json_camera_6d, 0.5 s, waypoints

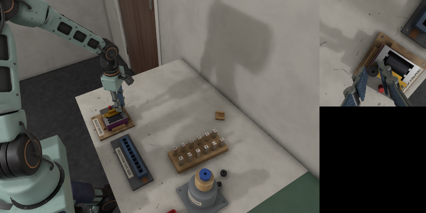R -178 -8 1000, 4 70 72, -23 70 -67, 26. Base. Camera 779, -6 -70 -71
{"arm": {"position": [-0.178, -0.008, 1.000], "rotation": [0.971, 0.139, -0.194, -0.234, 0.703, -0.671], "gripper": 0.026}, "base": [0.000, 0.000, 0.000]}

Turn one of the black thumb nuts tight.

{"arm": {"position": [-0.178, -0.007, 1.000], "rotation": [0.703, -0.528, 0.476, 0.709, 0.472, -0.523], "gripper": 0.029}, "base": [0.000, 0.000, 0.000]}
